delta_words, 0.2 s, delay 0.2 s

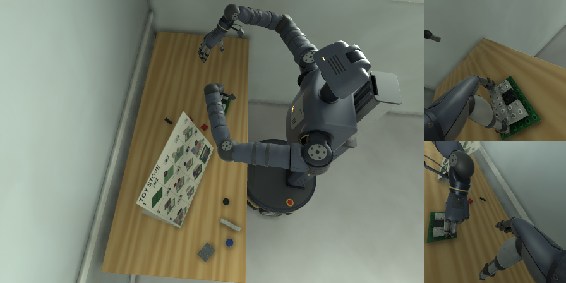R 40 984 970, 0 100 0, -83 0 -55, 96, tips 15 -12 123, 21 106 124, 4 106 125, -13 107 122, -28 104 102. L 74 1151 815, -1 100 0, -28 0 -96, 90, tips 15 6 125, 24 -99 126, 6 -99 125, -10 -43 56, -22 -42 51. Base. Camera 1186, 3 90 43, 100 -4 0

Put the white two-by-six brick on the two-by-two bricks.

R right 0t500500500 L right 2 down 4 near 1 tipaway 0 close 15t501462501i499518502m500519499r500500500l500500500
